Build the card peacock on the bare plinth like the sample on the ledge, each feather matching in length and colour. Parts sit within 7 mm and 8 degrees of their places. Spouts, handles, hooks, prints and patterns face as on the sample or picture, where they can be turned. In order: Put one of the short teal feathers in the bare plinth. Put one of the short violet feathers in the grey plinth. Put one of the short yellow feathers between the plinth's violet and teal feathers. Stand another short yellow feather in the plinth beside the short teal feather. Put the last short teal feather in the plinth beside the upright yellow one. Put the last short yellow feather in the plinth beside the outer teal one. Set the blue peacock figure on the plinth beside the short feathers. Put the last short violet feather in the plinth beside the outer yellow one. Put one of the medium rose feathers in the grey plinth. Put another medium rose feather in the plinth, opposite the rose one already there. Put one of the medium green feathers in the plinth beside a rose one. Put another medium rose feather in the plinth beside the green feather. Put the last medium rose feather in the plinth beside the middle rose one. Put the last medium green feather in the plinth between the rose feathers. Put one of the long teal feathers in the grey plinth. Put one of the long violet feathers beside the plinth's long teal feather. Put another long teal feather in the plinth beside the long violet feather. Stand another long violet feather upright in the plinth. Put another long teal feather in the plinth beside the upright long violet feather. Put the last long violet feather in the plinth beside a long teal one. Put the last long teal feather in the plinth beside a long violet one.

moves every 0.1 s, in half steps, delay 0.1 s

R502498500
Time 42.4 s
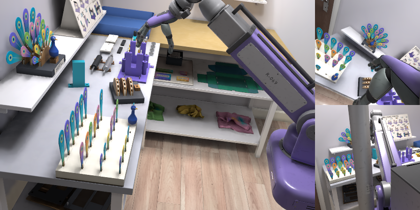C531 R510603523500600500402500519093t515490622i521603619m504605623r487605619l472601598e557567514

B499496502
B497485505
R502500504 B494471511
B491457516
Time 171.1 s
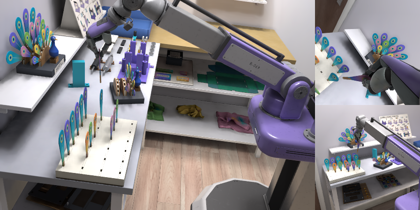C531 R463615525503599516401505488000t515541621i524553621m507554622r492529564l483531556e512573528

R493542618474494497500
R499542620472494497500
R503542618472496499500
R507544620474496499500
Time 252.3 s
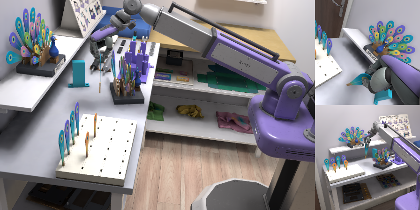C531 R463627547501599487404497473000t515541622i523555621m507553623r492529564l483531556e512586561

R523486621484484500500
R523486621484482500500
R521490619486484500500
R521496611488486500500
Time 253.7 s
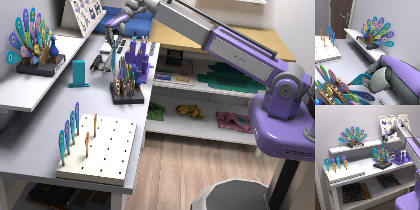C531 R470629584505596473409493458000t515541622i523555621m507553623r492529564l483531556e514590602

hold
R502498498
hold
hold
hold
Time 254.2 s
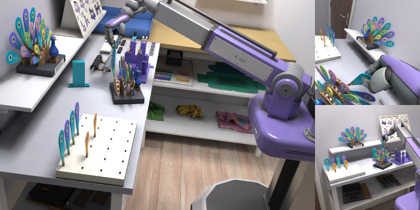C531 R470629583505596473409493458000t516541622i523555621m508552623r492529564l483531556e514590602

R504500500
R508500500500502500500
R510502500i499496499m498490495
R510504500500502500500
R506506498
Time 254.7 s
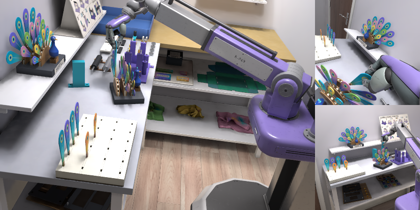C531 R472630583504596473409493459000t516541622i523555621m508552623r492529564l483531556e516591602

R504508498
R504508496
R504508496
R502508496500502498500
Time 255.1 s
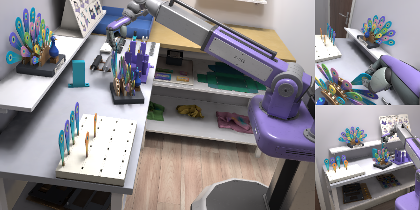C531 R472632583504596473409493459000t516541622i523555621m508552623r492529564l483531556e516593601

R502508496
R502508496
R502508496
R502508496502502500500
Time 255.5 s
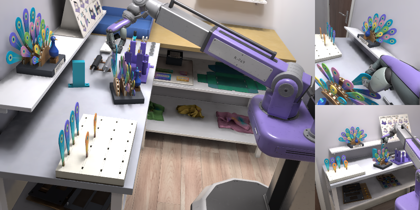C531 R472634582505596473408494460000t516541622i523555621m508552623r492529564l483531556e516594600

R502508496
R502508496
R502510496
R502508496
